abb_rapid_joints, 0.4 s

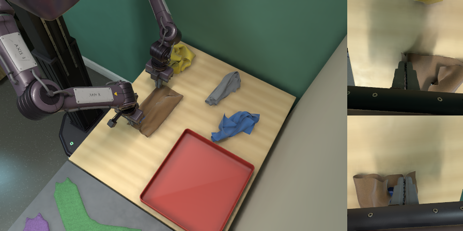R joints 55 24 -111 79 -45 -22 51, 358 -85 823, -2 8 -100, -100 0 2, 2. L joints 10 28 -45 82 -56 -52 8, 347 130 825, -2 -8 -100, 100 2 -2, 2. Torso joints 947. Base. Camera 799 -510 1957, -24 42 -88, 85 53 2
T_ROB_R: MoveAbsJ [54.9,24.1,-110.9,79.4,-45.3,-21.5,50.5], vmax, fine, tool0;
T_ROB_R: g_MoveTo 2.0;
T_ROB_L: MoveAbsJ [10.5,28.2,-45.1,82.1,-55.7,-51.7,7.6], vmax, fine, tool0;
T_ROB_L: g_MoveTo 2.0;
Set_torso [946.5];
Set_base [0.0,0.0,0.0];

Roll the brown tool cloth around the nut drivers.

T_ROB_R: MoveAbsJ [56.4,25.2,-109.2,80.4,-48.2,-19.5,51.3], vmax, fine, tool0;
T_ROB_R: g_MoveTo 0.0;
T_ROB_L: MoveAbsJ [11.9,27.4,-42.0,82.4,-63.2,-52.1,10.9], vmax, fine, tool0;
T_ROB_L: g_MoveTo 0.0;
Set_base [-0.2,-0.1,0.0];
